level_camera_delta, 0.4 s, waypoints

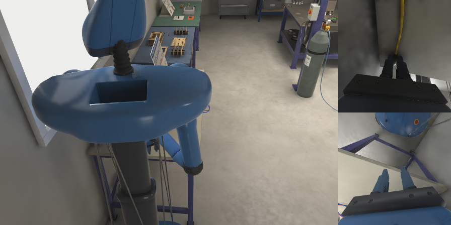R -149 1148 1217, -8 99 15, -89 0 -46, 34. L -544 1248 1428, -13 91 -39, 99 8 -14, 15. Base. Camera 1269, -2 58 81, 100 4 0

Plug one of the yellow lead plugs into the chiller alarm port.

R500500500 L504465498509500502485 B500500500
